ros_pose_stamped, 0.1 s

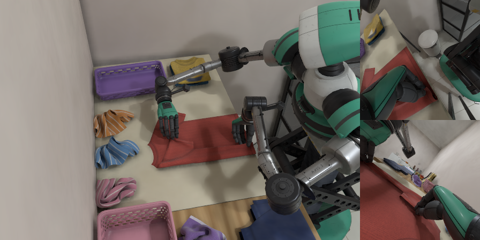R 571 -128 789, -3 58 -82, -2 82 58, 0, tips 13 41 126, 21 47 124, 3 52 126, -13 47 122, -27 49 109. L 304 -42 786, 1 37 -93, 0 93 37, 0, tips 15 -38 125, 21 -50 125, 4 -48 126, -13 -47 122, -27 -49 109. Base. Camera 733 790 1772, -14 -71 -69, -98 19 0
right_pose: {position: {x: 0.5711, y: -0.1281, z: 0.7888}, orientation: {x: 0.013, y: -0.953, z: -0.303, w: 0.010}}
right_gripper: {position: 0.0000}
right_thumb: {thumb_x: 0.0129, thumb_y: 0.0412, thumb_z: 0.1256}
right_index: {index_x: 0.0210, index_y: 0.0469, index_z: 0.1245}
right_middle: {middle_x: 0.0031, middle_y: 0.0516, middle_z: 0.1261}
right_ring: {ring_x: -0.0126, ring_y: 0.0468, ring_z: 0.1219}
right_little: {little_x: -0.0272, little_y: 0.0493, little_z: 0.1094}
left_pose: {position: {x: 0.3039, y: -0.0417, z: 0.7862}, orientation: {x: 0.001, y: 0.982, z: 0.190, w: 0.003}}
left_gripper: {position: 0.0000}
left_thumb: {thumb_x: 0.0147, thumb_y: -0.0376, thumb_z: 0.1254}
left_index: {index_x: 0.0207, index_y: -0.0503, index_z: 0.1255}
left_middle: {middle_x: 0.0041, middle_y: -0.0483, middle_z: 0.1257}
left_ring: {ring_x: -0.0128, ring_y: -0.0465, ring_z: 0.1217}
left_little: {little_x: -0.0274, little_y: -0.0490, little_z: 0.1093}
base: {forward: 0.0000, left: 0.0000, turn_left: 0.000}

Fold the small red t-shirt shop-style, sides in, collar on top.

right_pose: {position: {x: 0.5692, y: -0.1297, z: 0.7884}, orientation: {x: 0.005, y: -0.953, z: -0.303, w: 0.008}}
right_thumb: {thumb_x: 0.0160, thumb_y: 0.0583, thumb_z: 0.1199}
right_index: {index_x: 0.0201, index_y: 0.0414, index_z: 0.1220}
right_middle: {middle_x: 0.0040, middle_y: 0.0461, middle_z: 0.1235}
right_ring: {ring_x: -0.0126, ring_y: 0.0476, ring_z: 0.1219}
right_little: {little_x: -0.0271, little_y: 0.0495, little_z: 0.1093}
left_pose: {position: {x: 0.3039, y: -0.0416, z: 0.7861}, orientation: {x: 0.001, y: 0.982, z: 0.190, w: 0.003}}
left_thumb: {thumb_x: 0.0164, thumb_y: -0.0545, thumb_z: 0.1197}
left_index: {index_x: 0.0200, index_y: -0.0423, index_z: 0.1220}
left_middle: {middle_x: 0.0044, middle_y: -0.0446, middle_z: 0.1239}
left_ring: {ring_x: -0.0128, ring_y: -0.0464, ring_z: 0.1217}
left_little: {little_x: -0.0271, little_y: -0.0493, little_z: 0.1092}
